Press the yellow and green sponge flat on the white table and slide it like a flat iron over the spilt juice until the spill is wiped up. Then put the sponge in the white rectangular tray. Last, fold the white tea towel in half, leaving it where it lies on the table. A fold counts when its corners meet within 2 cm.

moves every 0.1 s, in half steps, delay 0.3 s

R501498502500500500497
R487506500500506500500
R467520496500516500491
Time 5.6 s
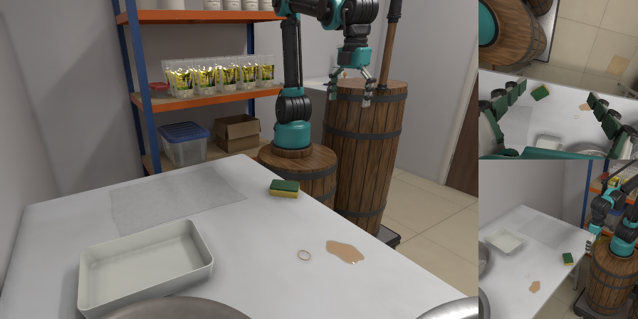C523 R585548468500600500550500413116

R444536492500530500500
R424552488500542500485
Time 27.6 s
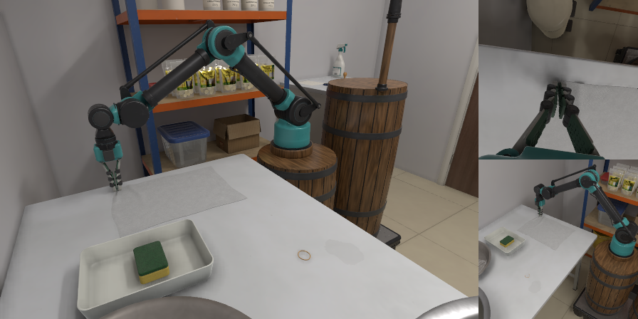C523 R388617470500600500591500542002

R558438533499496503500
R569438540498496505500
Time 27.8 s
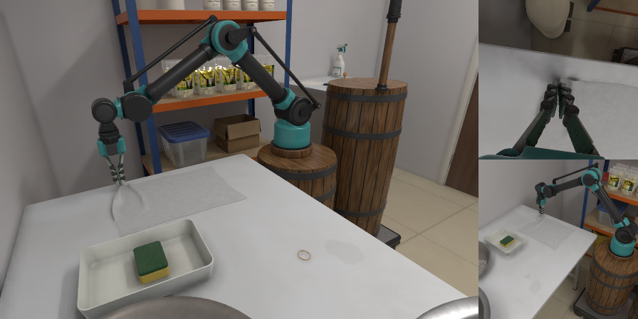C523 R391612472500600500590500543002

R578442543496496508500
R583448546494496508500
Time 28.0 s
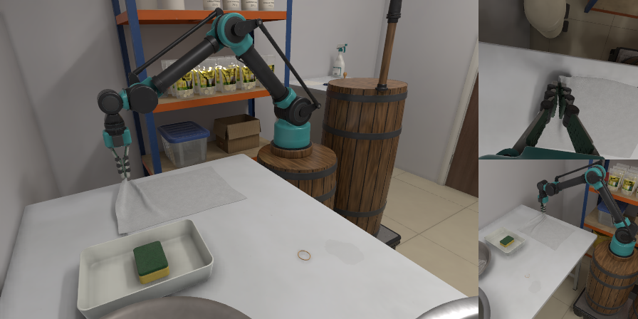C523 R397605475499600499590501544002

R586458547494496513500
R586468549493498517500
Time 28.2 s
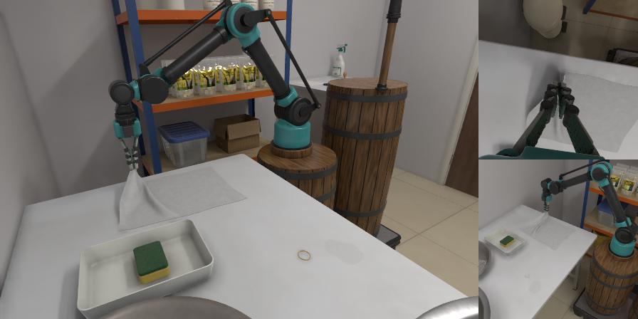C523 R405599480497600498589504545002

R589478550490498520500
R591490551488498521500
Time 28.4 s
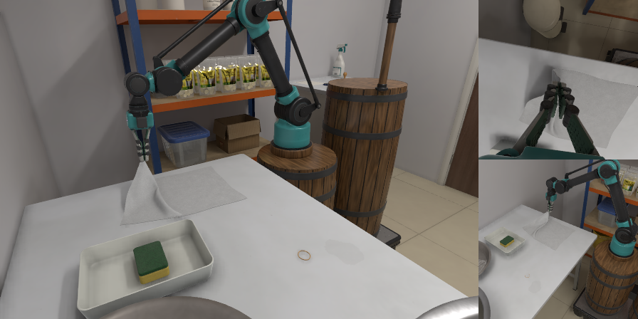C523 R414594485493600496588508546002

R589502550488498521500
R586510547488498521500
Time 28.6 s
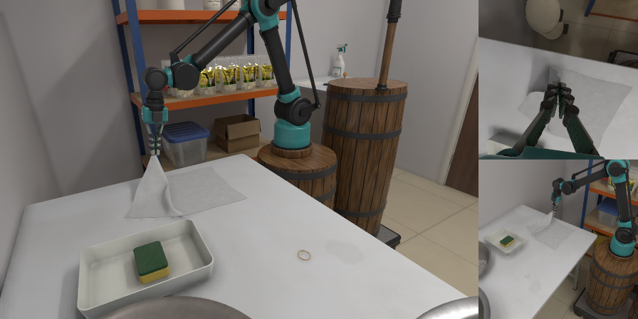C523 R423591490486599492587516547002

R581520544488500521500
R578530543490500520500
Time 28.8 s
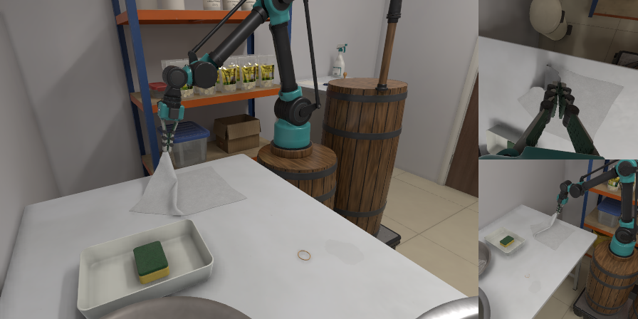C523 R433591495477597488585526546002

R570534537491500518500
R562536534492500513500
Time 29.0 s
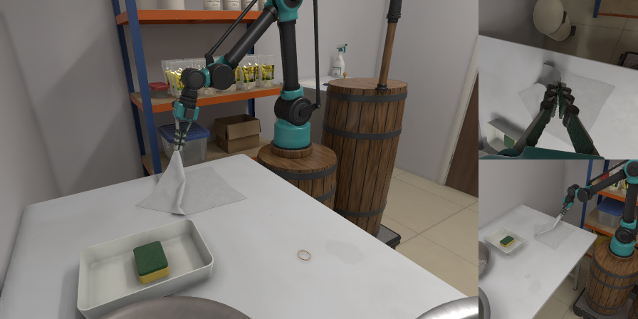C523 R442593500469594483582535545002

R552542529494500508500
R544546525
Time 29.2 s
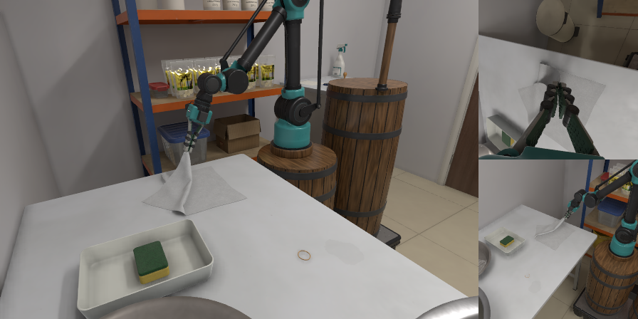C523 R451596505462590479579543544002

R534544520500500500500
R527540516500500500500
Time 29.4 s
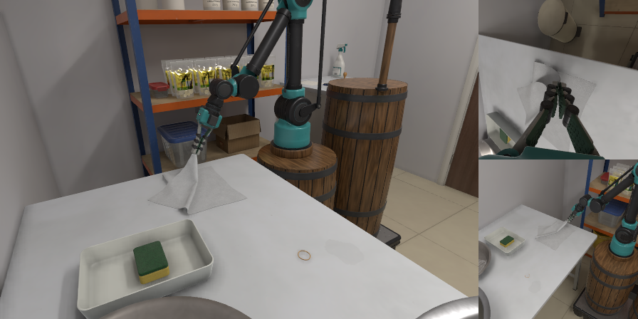C523 R457601508458588477577548542002

R521538512
R515532507
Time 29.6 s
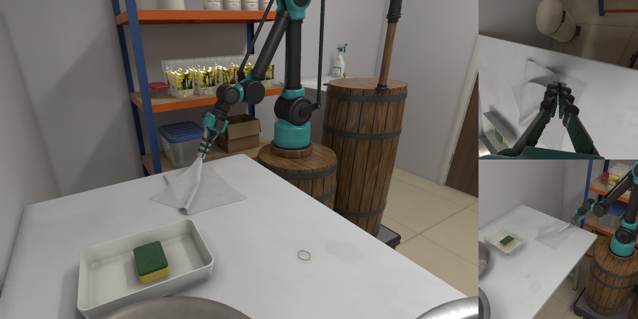C523 R461606511457587476576549542002

R508518504
hold
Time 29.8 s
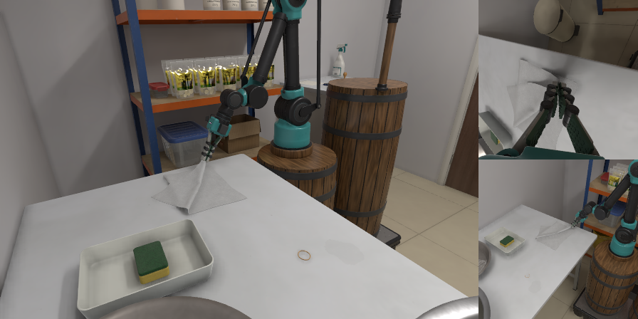C523 R464611512456587476576550542002

hold
hold
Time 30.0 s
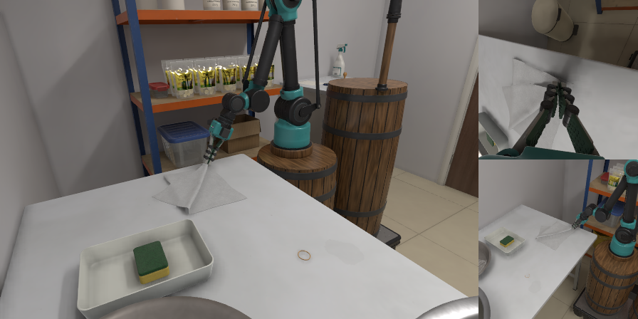C523 R465614513456587476576550542002

hold
hold
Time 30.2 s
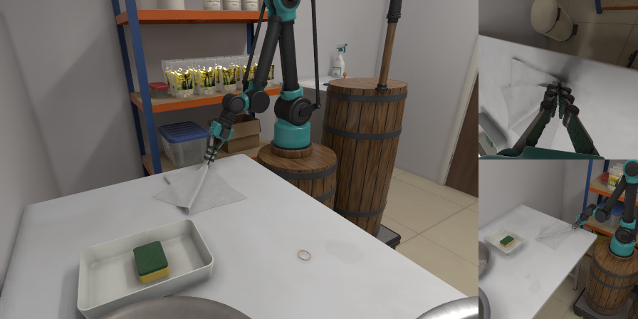C523 R465615513457587476576550542002

R500500500
hold
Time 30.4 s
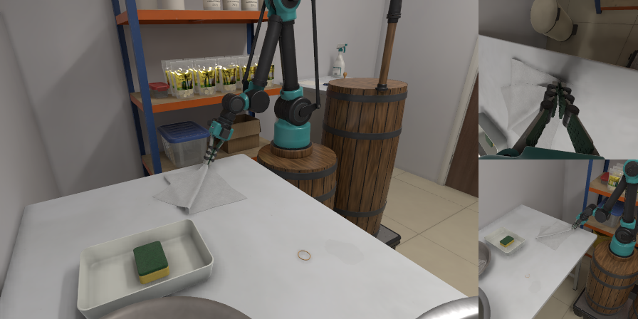C523 R465614513457587476576549542002

R500500500501500502500
hold
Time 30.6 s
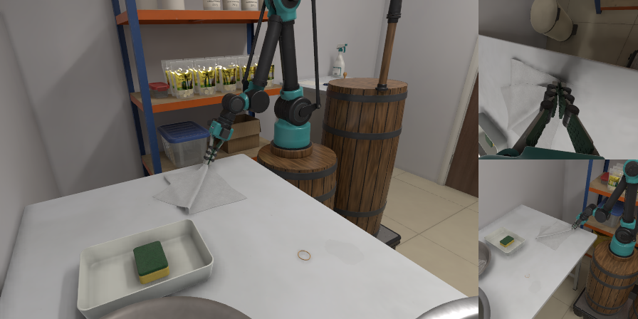C523 R465615513457587476576549542002

hold
R502496499500500500520
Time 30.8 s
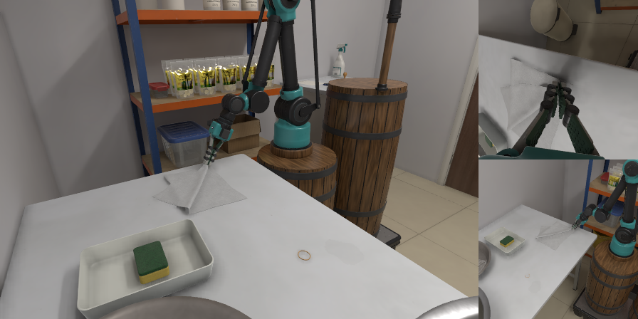C523 R465615513457587476576549542002

hold
hold
